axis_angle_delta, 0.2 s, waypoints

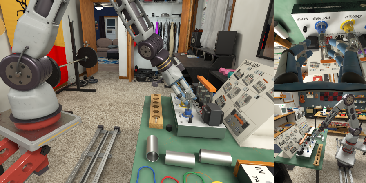R 617 -502 151, 27 -57 -77, 92 38 4, 48, tips 19 -32 146, 18 32 146, -18 31 147, -18 -31 147. Camera -29 -609 391, 83 44 -34, 47 -88 1

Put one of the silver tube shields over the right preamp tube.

position: -2.7 1.4 0.3; rotation: 0.15 -0.21 -0.97 8.8; gripper: 5.3; thumb: -0.1 -0.2 0.0; index: 0.0 0.3 0.0; middle: 0.0 0.3 0.0; ring: 0.0 -0.4 0.0
